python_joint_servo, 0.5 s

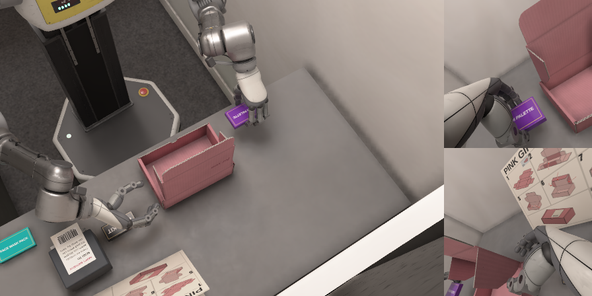R joints 9 24 -9 112 64 -63 61, 583 -131 985, -11 95 -30, 92 -1 -38, 54, tips 13 16 134, 25 85 135, 7 86 135, -11 86 131. L joints 8 21 -17 130 13 -93 28, 533 230 981, 1 -8 -100, -100 7 -1, 52, tips 13 -15 134, 25 -82 135, 7 -83 135, -12 -83 131. Torso joints 853. Base. Camera 958 -236 2170, -29 27 -92, 59 80 5
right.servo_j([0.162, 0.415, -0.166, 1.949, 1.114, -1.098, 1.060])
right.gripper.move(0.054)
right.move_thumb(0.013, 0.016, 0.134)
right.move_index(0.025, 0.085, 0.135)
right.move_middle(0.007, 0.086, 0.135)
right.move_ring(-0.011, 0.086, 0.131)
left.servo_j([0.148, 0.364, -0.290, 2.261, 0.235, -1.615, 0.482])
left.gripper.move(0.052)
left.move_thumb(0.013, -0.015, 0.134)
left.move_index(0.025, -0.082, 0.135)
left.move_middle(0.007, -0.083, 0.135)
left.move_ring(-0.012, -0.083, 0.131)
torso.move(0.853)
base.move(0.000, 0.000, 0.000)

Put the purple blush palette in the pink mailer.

right.servo_j([0.163, 0.415, -0.166, 1.947, 1.114, -1.097, 1.060])
right.gripper.move(0.053)
right.move_index(0.025, 0.086, 0.135)
right.move_middle(0.007, 0.087, 0.135)
right.move_ring(-0.011, 0.087, 0.131)
left.servo_j([0.124, 0.215, -0.559, 2.334, -0.018, -1.713, 0.580])
left.gripper.move(0.037)
left.move_thumb(0.013, -0.024, 0.134)
left.move_index(0.025, -0.078, 0.135)
left.move_middle(0.006, -0.080, 0.135)
left.move_ring(-0.012, -0.081, 0.131)
